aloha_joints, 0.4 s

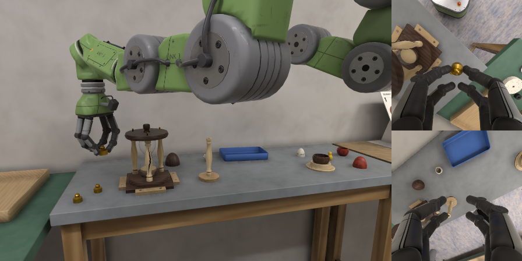R joints 0 3 97 16 115 154 -102, 542 -193 262, 0 0 -100, -80 -60 0, 37, tips 18 -27 147, 18 26 147, -18 26 147, -18 -26 147. L joints 6 8 71 26 49 -133 -30, 579 249 151, 0 -1 -100, -29 96 -1, 19, tips 19 18 147, 18 -18 146, -18 -10 144, -18 10 144. Torso joints 816. Base. Camera -131 440 334, 79 -58 -20, -60 -80 -1
[0.105, 0.139, 1.244, 0.451, 0.859, -2.318, -0.528, 0.15, 0.019, 0.018, 0.147, 0.018, -0.018, 0.146, -0.018, -0.010, 0.144, -0.018, 0.010, 0.144, -0.006, 0.045, 1.688, 0.281, 2.004, 2.692, -1.775, 0.29, 0.018, -0.027, 0.147, 0.018, 0.026, 0.147, -0.018, 0.026, 0.147, -0.018, -0.026, 0.147, 0.816, 0.000, 0.000, 0.000]

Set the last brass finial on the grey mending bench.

[0.108, 0.134, 1.031, 0.498, 0.689, -2.046, -0.535, 0.03, 0.019, 0.009, 0.144, 0.017, -0.005, 0.142, -0.018, -0.005, 0.142, -0.018, 0.005, 0.142, -0.007, 0.043, 1.690, 0.282, 2.004, 2.692, -1.775, 0.29, 0.018, -0.027, 0.147, 0.018, 0.026, 0.147, -0.018, 0.026, 0.147, -0.018, -0.026, 0.147, 0.816, 0.000, 0.000, 0.000]
